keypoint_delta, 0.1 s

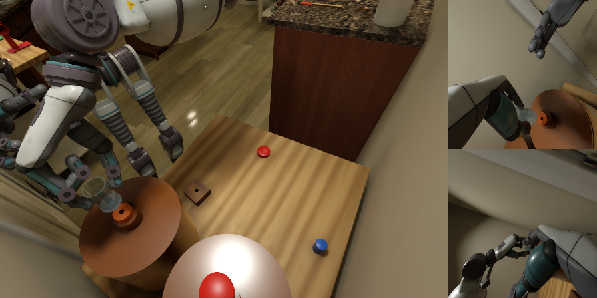R -402 254 318, 97 -21 13, 16 14 -98, 119, tips 21 -14 152, 30 130 154, 6 130 155. L -244 309 182, 25 92 -30, 73 2 69, 19, tips 22 -30 153, 23 -83 155, 9 -56 79. Base. Camera 628, -9 77 63, 99 11 0

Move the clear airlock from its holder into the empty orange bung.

R500500500t500500500i500500500 L500504500489500489511500511t502485497i502516496m500500500 B500500500
